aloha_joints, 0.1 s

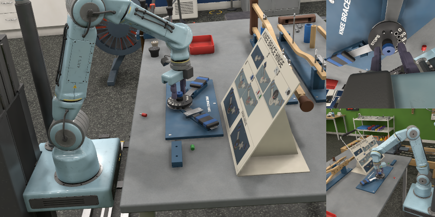R joints 1 12 24 114 -24 65 50, 436 137 862, -1 0 -100, -66 -75 1, 35. Torso joints 308. Base. Camera 447 -1239 1527, -5 88 -47, 100 1 -9
[0.011, 0.209, 0.418, 1.996, -0.411, 1.132, 0.873, 0.49, 0.308, 0.000, 0.000, 0.000]

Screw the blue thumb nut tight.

[0.082, 0.206, 0.513, 2.012, -0.431, 1.130, 0.451, 0.49, 0.308, 0.000, 0.000, 0.000]
